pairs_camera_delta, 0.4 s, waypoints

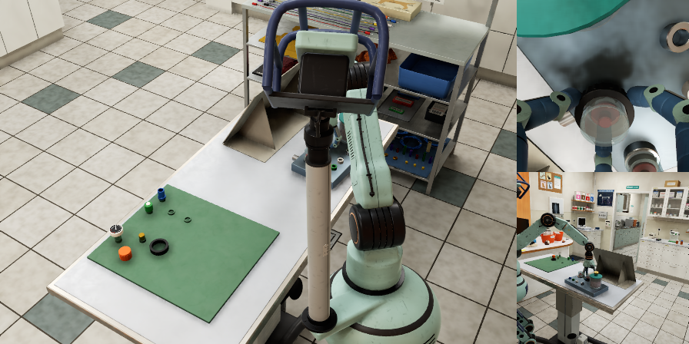R 234 -108 1930, 5 74 67, -14 67 -73, 50, tips 0 -32 146, 29 17 146, -29 18 146. Base. Camera 1225, 0 -76 -64

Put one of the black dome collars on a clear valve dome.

position x=+0 y=+3 z=+2 grip=-15 thumb thumb_x=+0 thumb_y=+11 thumb_z=-4 index index_x=-15 index_y=-7 index_z=-5 middle middle_x=+14 middle_y=-8 middle_z=-5 | base forward=+0 left=+0 turn_left=+0.0
